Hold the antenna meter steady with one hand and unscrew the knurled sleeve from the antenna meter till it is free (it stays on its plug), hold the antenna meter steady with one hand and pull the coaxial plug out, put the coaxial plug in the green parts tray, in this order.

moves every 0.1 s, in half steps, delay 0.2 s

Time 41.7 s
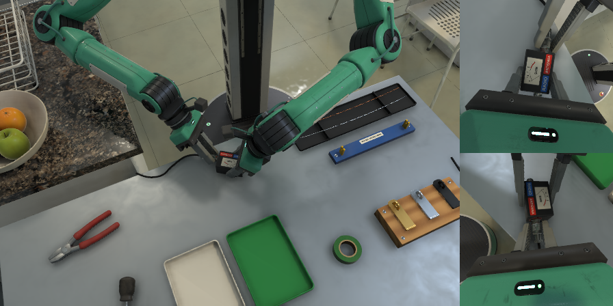C558 R479711377556577468478477405024e377662455 L490713373451586512524500597050e584667433

R502496502600498478500
R504492501582498481500
R502492502555498486476
R501496506529498494500
hold
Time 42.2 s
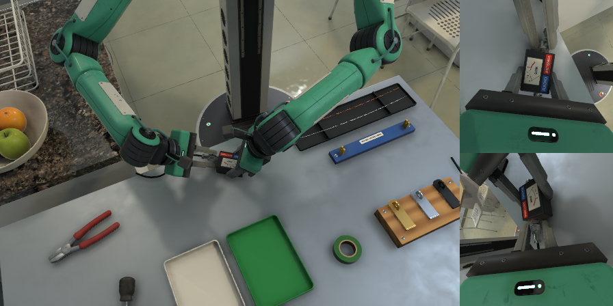C558 R479711377570566528482555418024e388669440 L490713373451586512524500597050e584667433

hold
R500498502496500501500
R500498502480500505500
R500500502459500510500e477490523
R500500502439502514500
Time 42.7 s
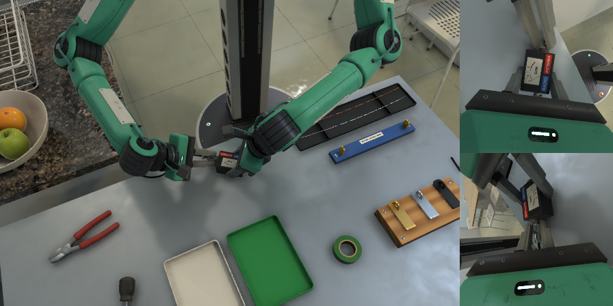C558 R479711378571563532483560422017e391670438 L490713373451586512524500597050e584667433

R501500504426502516500
R501502504420500519500
R500502502418500519500e466488557
R500502502418500517500
R501502504422500517500
